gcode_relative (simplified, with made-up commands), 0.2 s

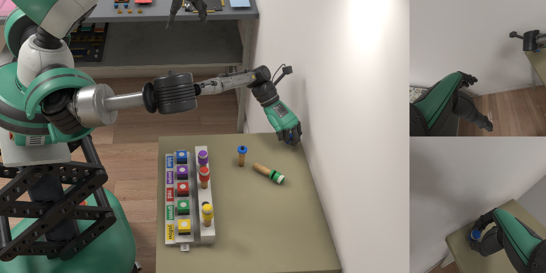R 702 -367 26, 21 -3 -98, 17 -98 6, 21, tips 15 25 125, 24 61 126, 7 60 125, -10 40 61, -21 40 55. L 513 -16 287, 0 0 -100, -100 0 0, 96, tips 15 12 123, 21 -106 124, 4 -106 125, -13 -107 122, -28 -104 102. Base. Camera 27 -1178 960, 32 67 -67, 91 -42 1

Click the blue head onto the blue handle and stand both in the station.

T1 G91 G1 X-11.8 Y-1.1 Z23.4 A0.0 B0.0 C3.9 S5.5
T1 M100 (ring) 0.0 0.0 -1.6
T1 M100 (little) -1.0 0.3 -1.4
